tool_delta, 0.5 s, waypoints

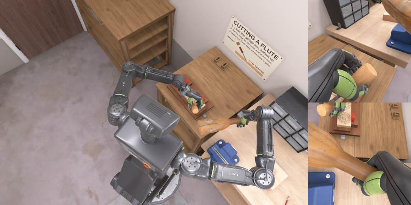R 450 1202 405, -9 90 -42, -11 41 91, 0, tips 14 48 120, 21 44 123, 5 43 121, -13 47 122, -27 47 108. L 226 1294 553, 4 87 -48, -100 4 -2, 32, tips 15 -22 124, 22 -71 125, 4 -69 125, -12 -65 121, -28 -67 109. Base. Camera 2278, -2 91 42, 100 2 0

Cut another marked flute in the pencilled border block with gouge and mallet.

R501500498500503499500t511535477i496469479m501493496l500499500 L497500501500500500485t505463486i498520494m501510497r500505499l500499500 B500500500
